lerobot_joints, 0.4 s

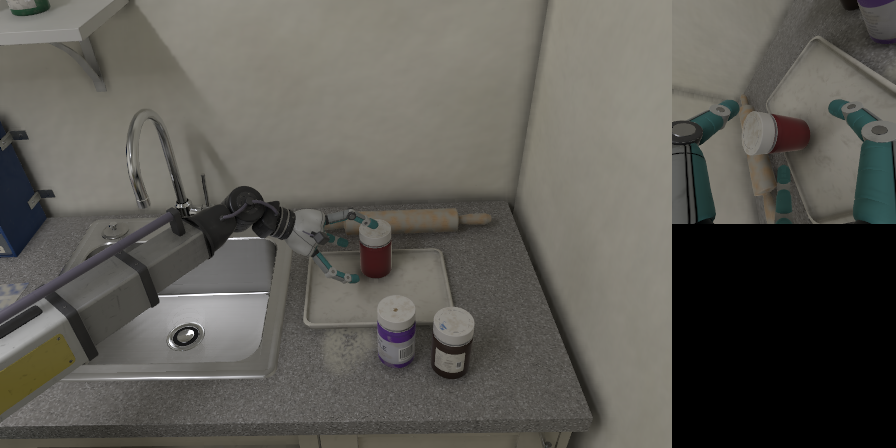R joints 38 96 96 -45 -50 -122, 586 -594 1022, 17 -82 -54, -10 53 -84, 111, tips 0 -63 146, 55 32 147, -55 32 147. Torso joints 676. Camera -250 -620 1717, 80 6 -60, 2 -100 -6
{"j1.pos": 38.3, "j2.pos": 95.8, "j3.pos": 95.8, "j4.pos": -45.0, "j5.pos": -50.2, "j6.pos": -122.4, "grip.pos": 78, "thumb_x.pos": 0.0, "thumb_y.pos": -63.5, "thumb_z.pos": 146.5, "index_x.pos": 55.1, "index_y.pos": 31.5, "index_z.pos": 146.8, "middle_x.pos": -55.2, "middle_y.pos": 31.5, "middle_z.pos": 146.6, "t1.pos": 676.1}

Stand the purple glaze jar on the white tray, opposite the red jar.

{"j1.pos": 44.7, "j2.pos": 57.7, "j3.pos": 57.7, "j4.pos": -41.3, "j5.pos": -44.1, "j6.pos": -129.0, "grip.pos": 78, "thumb_x.pos": 0.0, "thumb_y.pos": -63.0, "thumb_z.pos": 146.7, "index_x.pos": 55.4, "index_y.pos": 31.3, "index_z.pos": 147.0, "middle_x.pos": -55.3, "middle_y.pos": 31.4, "middle_z.pos": 146.8, "t1.pos": 676.1}
